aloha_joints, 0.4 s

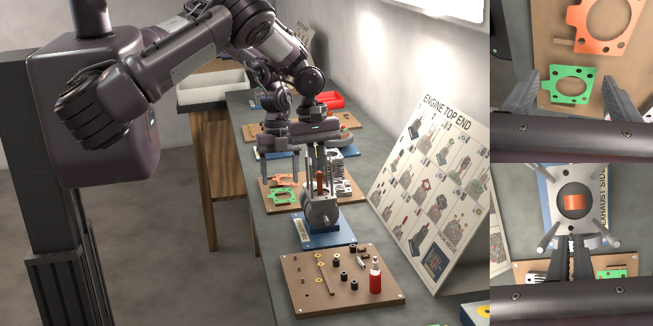R joints 116 -15 -126 74 -67 35 84, 483 51 115, 1 -20 -98, -100 -1 0, 4. L joints 107 56 -127 114 -58 10 59, 411 211 39, -7 -22 -97, 100 4 -8, 70. Torso joints 752. Base. Camera 278 -1108 630, 3 93 -38, 99 -8 -11
[1.874, 0.971, -2.213, 1.985, -1.004, 0.179, 1.022, 0.64, 2.028, -0.270, -2.204, 1.292, -1.171, 0.607, 1.474, 0.04, 0.752, 0.000, 0.000, 0.000]

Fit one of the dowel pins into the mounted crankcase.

[1.874, 0.972, -2.213, 1.985, -1.004, 0.178, 1.021, 0.64, 2.014, -0.254, -2.212, 1.309, -1.160, 0.585, 1.470, 0.00, 0.752, 0.000, 0.000, 0.000]
